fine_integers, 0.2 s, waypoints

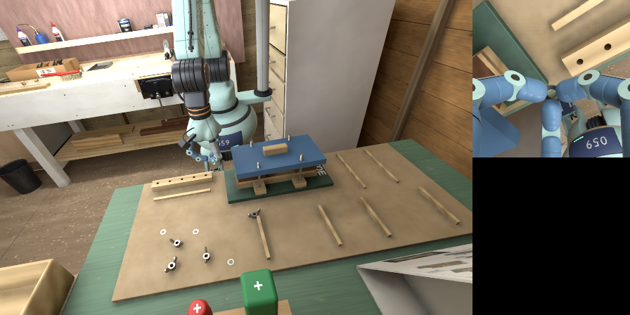R 374 -62 114, 1 0 -100, -88 -47 -1, 10, tips 0 -13 132, 12 7 132, -11 6 132. Base. Camera 918 -15 522, -79 4 -61, 14 98 -11
37407,-6183,11399,-26869,16183,-95,986,0,-1285,13223,1167,671,13220,-1081,623,13228,0,0,0

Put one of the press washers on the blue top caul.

37225,-2996,14570,-27153,15755,1,0,0,-960,13005,761,456,12950,-677,337,12906,1,22,0
